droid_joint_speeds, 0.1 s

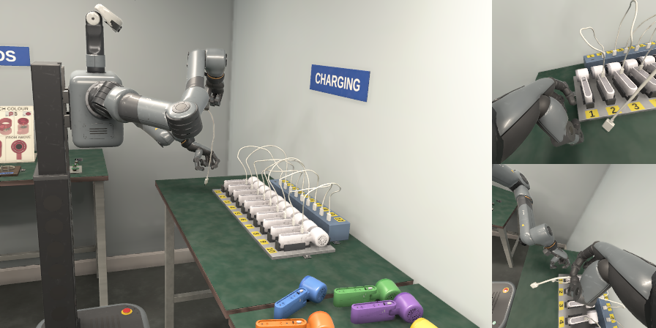R joints 56 64 -24 129 103 -83 16, 442 -71 377, -17 3 -98, 46 88 -5, 0, tips 18 38 108, 24 50 109, 6 45 64, -14 43 56. L joints 31 63 -67 130 10 -60 109, 491 82 96, 8 -41 -91, -98 -22 2, 15, tips 17 -24 108, 26 -69 109, 6 -44 75, -13 -40 66. Torso joints 683. Base. Camera -13 -1729 627, 34 91 -25, 94 -34 5

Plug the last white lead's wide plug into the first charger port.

[0.12, -0.01, 0.02, -0.09, 0.09, -0.11, -0.05, 1.00, 0.000, 0.000, 0.000, 0.000, 0.000, 0.000, 0.000, 0.000, 0.000, 0.000, 0.000, 0.000, 0.15, -0.70, -0.29, -0.23, -0.29, -0.46, 0.14, 0.84, 0.000, 0.000, 0.000, 0.000, 0.000, 0.000, 0.000, 0.000, 0.000, 0.000, 0.000, 0.000, 0.012, 0.000, 0.000, 0.00]
